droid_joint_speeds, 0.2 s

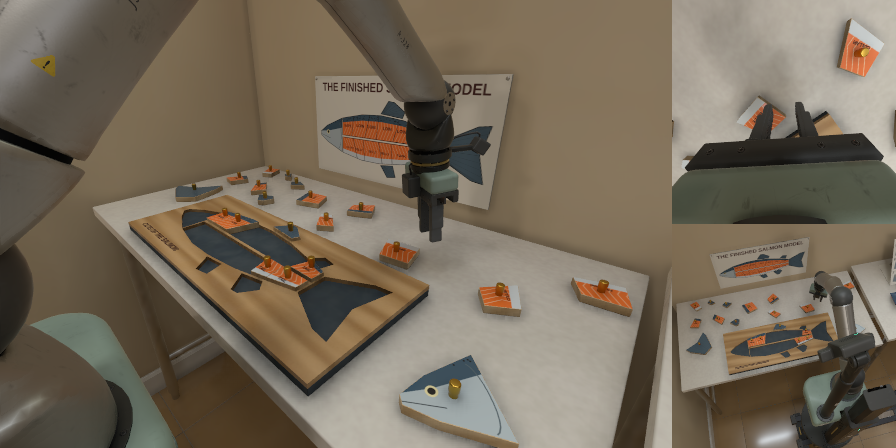R joints -5 38 -9 92 4 44 30, 623 -32 902, 9 -6 -99, -56 -83 0, 32. Torso joints 503. Base. Camera 108 -300 1172, 64 64 -42, 70 -71 -2

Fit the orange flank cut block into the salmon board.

[0.28, 0.27, -0.17, -0.48, 0.10, 0.18, 0.14, 0.71, 0.000, 0.000, 0.000, 0.00]
